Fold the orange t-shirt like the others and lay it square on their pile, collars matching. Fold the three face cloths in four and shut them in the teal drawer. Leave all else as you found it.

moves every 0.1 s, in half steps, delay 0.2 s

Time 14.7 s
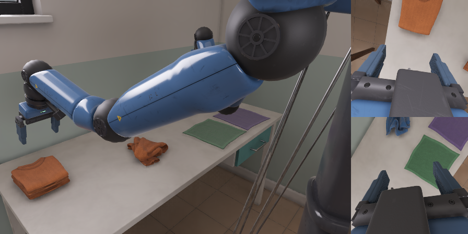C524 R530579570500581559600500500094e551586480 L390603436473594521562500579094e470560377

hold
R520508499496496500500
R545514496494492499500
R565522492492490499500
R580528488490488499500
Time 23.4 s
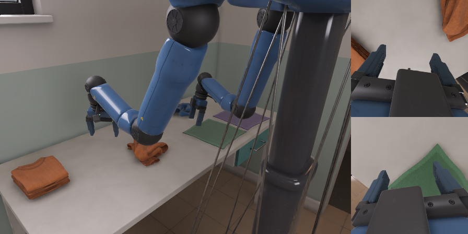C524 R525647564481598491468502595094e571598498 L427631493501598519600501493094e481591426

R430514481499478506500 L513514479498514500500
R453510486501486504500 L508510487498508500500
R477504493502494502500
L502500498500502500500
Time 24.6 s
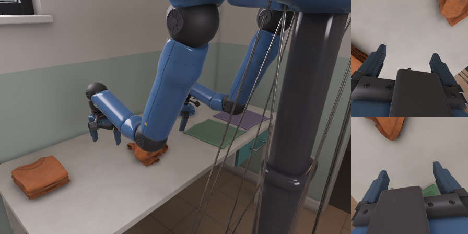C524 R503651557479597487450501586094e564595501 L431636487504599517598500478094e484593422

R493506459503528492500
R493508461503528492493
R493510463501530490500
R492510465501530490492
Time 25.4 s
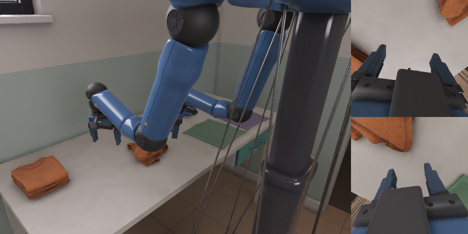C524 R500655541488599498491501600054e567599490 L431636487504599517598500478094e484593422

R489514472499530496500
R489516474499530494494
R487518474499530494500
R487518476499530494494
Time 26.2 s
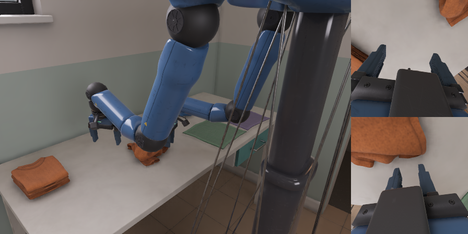C524 R494663529498600500537500593034e564598487 L431636487504599517598500478094e484593422

R497504496
hold
R500500500500500500500
hold
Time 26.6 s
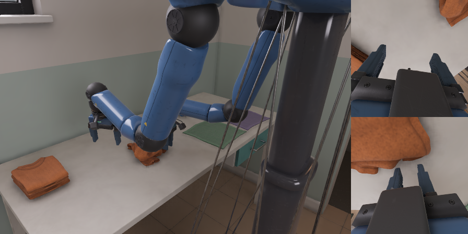C524 R493665528500600500546500589034e562598488 L431636487504599517598500478094e484593422

hold
R502504502
R501508506
R499512510
R499514510
R497514508
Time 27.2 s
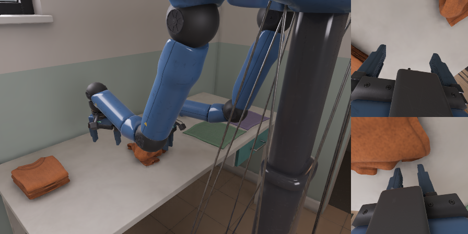C524 R493666528500600500546500589034e562598488 L431636487504599517598500478094e484593422

R491512507
R487508506
R487508504
R488506502
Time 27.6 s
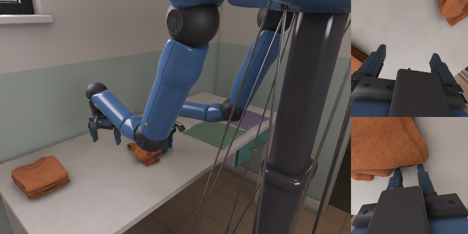C524 R492669530500600500546500589034e560597490 L431636487504599517598500478094e484593422

R490502501
hold
hold
hold
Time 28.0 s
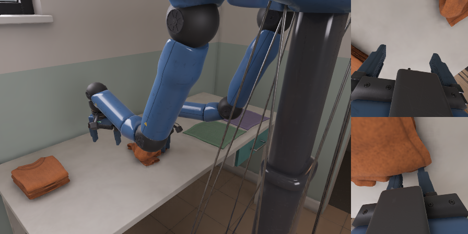C524 R489671531500600500546500589034e557596491 L431636487504599517598500478094e484593422

R500500500
R500502500
hold
R500502500
R500504500
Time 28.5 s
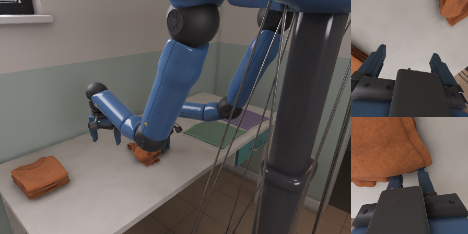C524 R489671531500600500546500589034e557596491 L431636487504599517598500478094e484593422

R500504500
R500504500
R500504500
hold
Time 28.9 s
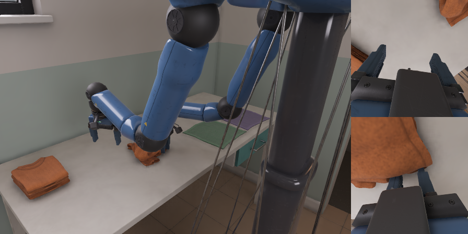C524 R489672531500600500546500589034e557596491 L431636487504599517598500478094e484593422

R500502500
R500502500500500500496
R500502500
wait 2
R500504500
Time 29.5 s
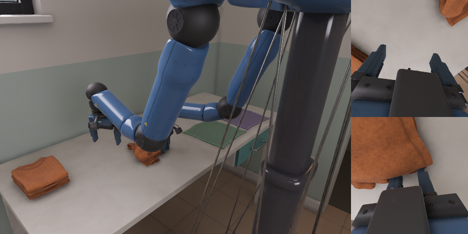C524 R489672531500600500546500589034e556596491 L431636487504599517598500478094e484593422

hold
R502504500500500500496
hold
hold
hold
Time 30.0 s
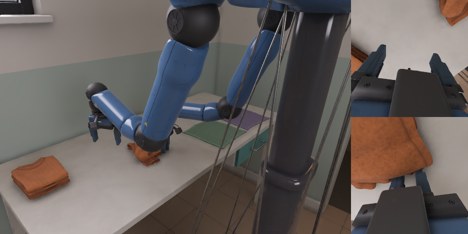C524 R489672531499600500546500589026e556596491 L431636487504599517598500478094e484593422

R500504498498500498496
hold
R502504500500500500500
hold
R502502500500500500496
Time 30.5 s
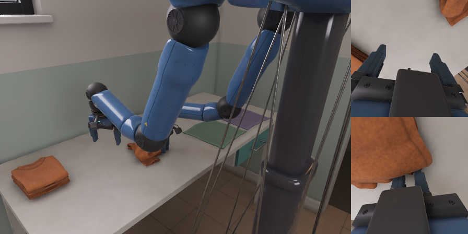C524 R489672531500600500546500589022e556596492 L431636487504599517598500478094e484593422

hold
R500504500
hold
R502504498500500500496
hold
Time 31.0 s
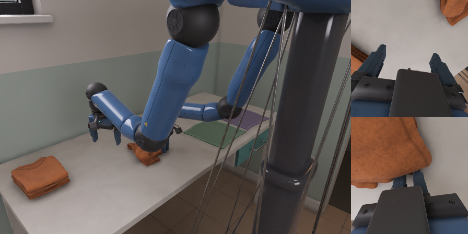C524 R489672531499600500546500589018e556596491 L431636487504599517598500478094e484593422

hold
hold
R502504500498500498496
hold
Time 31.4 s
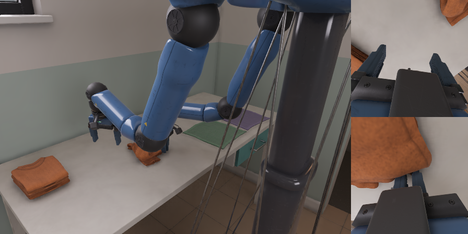C524 R489672531499600500546500589015e557596491 L431636487504599517598500478094e484593422

R500504500500500500497
hold
R502504500500500500497
hold
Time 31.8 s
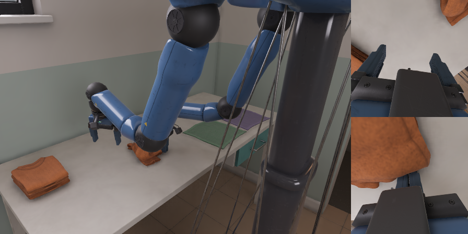C524 R489672531499600500546500589007e556596491 L431636487504599517598500478094e484593422

hold
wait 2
R502504498500500498490
hold
hold
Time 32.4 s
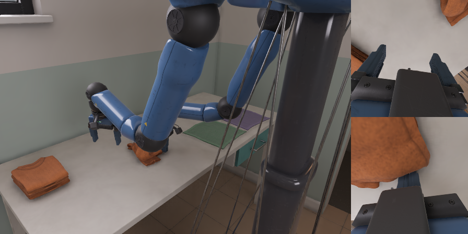C524 R489672531499600500546500589003e556596491 L431636487504599517598500478094e484593422

R506490499
R515476496
R519462496
R521448497
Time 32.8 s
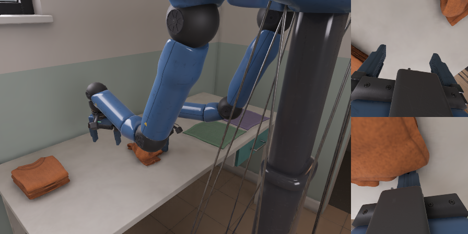C524 R490671531500600500546500589003e557596491 L431636487504599517598500478094e484593422

R514442500500496504500
R506442503501490506500
R499442506503486508500
R497442510505486511500
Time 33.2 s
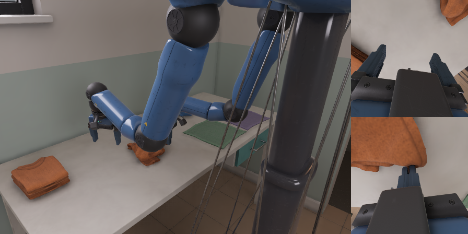C524 R493659531497600500544501590003e562598488 L431636487504599517598500478094e484593422

R499442510504486513500
R501442508504484513500
R501440510504484513500
R500442512503484510500
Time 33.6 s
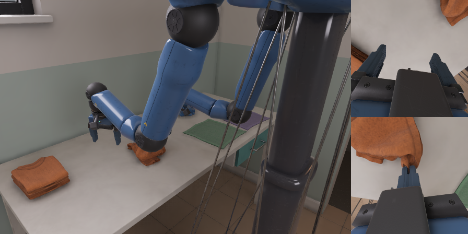C524 R493646532489599503534501594003e565599487 L431636487504599517598500478094e484593422

R499454510503488508500
R497468506503492506500
R500486502
R500496500
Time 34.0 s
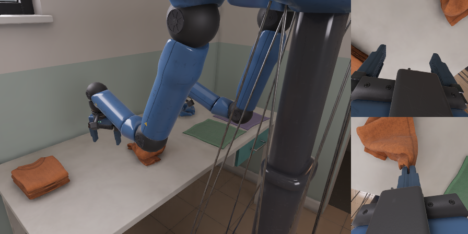C524 R493635535481598504524501597003e567599487 L431636487504599517598500478094e484593422

hold
hold
hold
hold
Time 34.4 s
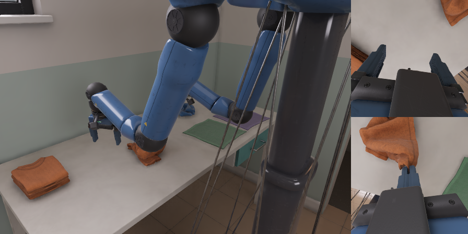C524 R493634535480598504523500597003e567599487 L431636487504599517598500478094e484593422

hold
hold
hold
hold
R500500500500498500500
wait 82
R498486502500500504500 L502500500502502498500
R494472503501500508500 L504500502506504499500
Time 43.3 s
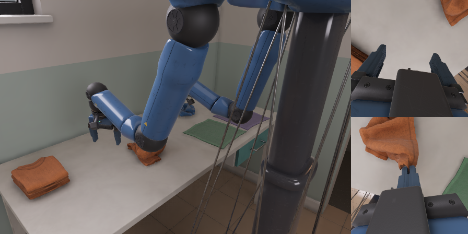C524 R493634535480598504522500598003e567599487 L431636487504599517598500478094e484593422

R490458503503500510500 L508502503510504497500
R487450504504500513500 L508502503513506496500
R485446504504500515500 L508502503512508498500
R485446504502498514500 L510502503512508498500
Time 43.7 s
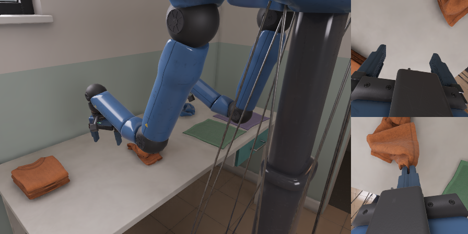C524 R491627536474596505522500598003e567599488 L432636487506597522597500475094e485594420

R485448506502498514500 L510502503513506496500
R483448506502500514500 L507500505513506496500
R483448506504500515500 L509502505512508498500
R483446506504500517500 L509502505512508498500
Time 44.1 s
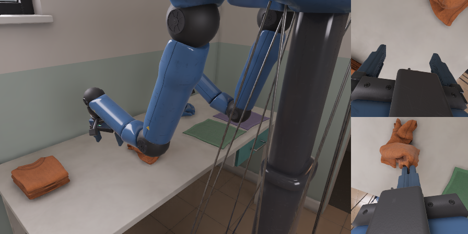C524 R488615537463593508522501598003e565598489 L434637488510595531595499470094e486595418

R483446506502500516500 L510502503513508496500
R483448506502500514500 L510500503513508496500
R481448504504500515500 L510500503511508495500
R479446505504500515500 L510502503511508495500
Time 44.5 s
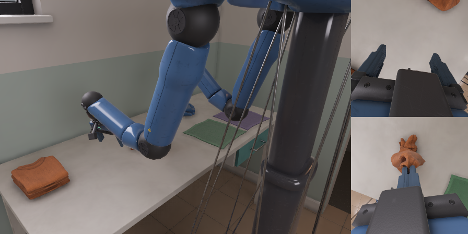C524 R484603538453587510522501598003e563598491 L436637489515591539593500464094e487596416

R479448505502498514500 L512502503511508493500
R479448505502498514500 L512502503511508493500
R479446505504500515500 L510500503511508495500
R479448503504500515500 L510500501511510495500
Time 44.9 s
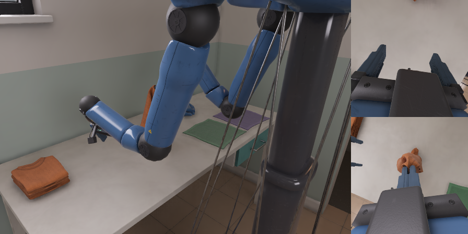C524 R479591539443582512521500598003e560596494 L438637490522586545591499458094e487596414

R477448503502500516500 L512500501513510496500
R479450505502500514500 L512500503511508495500
R483460504503500510500 L508500503509506495500
R488472502501500508500 L504500500506504497500
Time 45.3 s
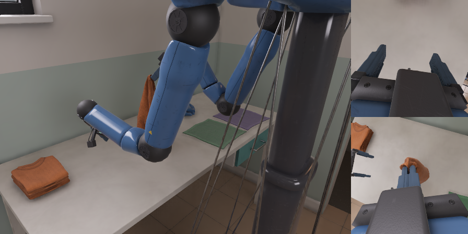C524 R475580541434574514521501598003e556595497 L440638491528581551587500452094e487596413

L502500500
R500496500 L502500500
hold
hold
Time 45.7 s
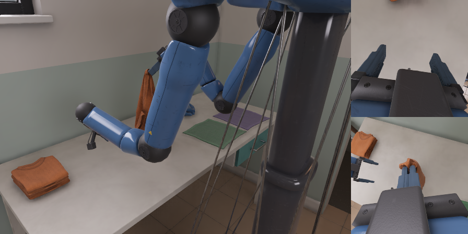C524 R472575541431571515521501598003e554593499 L441638491531579553586500449094e487596413

hold
hold
hold
hold
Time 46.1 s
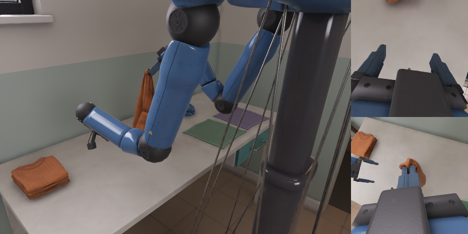C524 R472575541431571515521501598003e554593499 L441638491531579553586500449094e487596413

hold
hold
R500498500
hold
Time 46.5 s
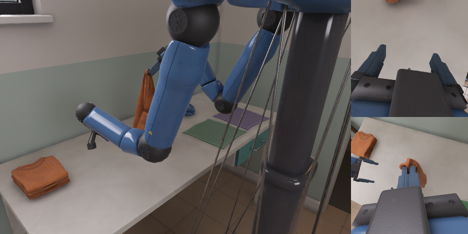C524 R472575541431571515521501598003e554593499 L441638491531579553586500449094e487596413

hold
hold
hold
hold
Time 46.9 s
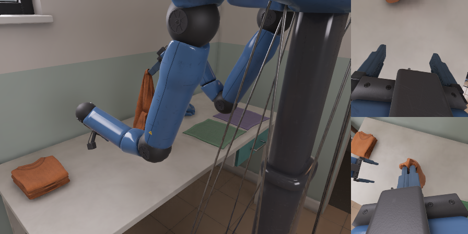C524 R472575541431571515521501598003e554593499 L441638491531579553586500449094e487596413

hold
hold
hold
hold
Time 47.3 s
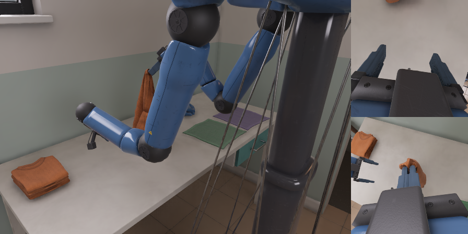C524 R472575541431571515521501598003e554593499 L441638491531579553586500449094e487596413

hold
hold
hold
hold
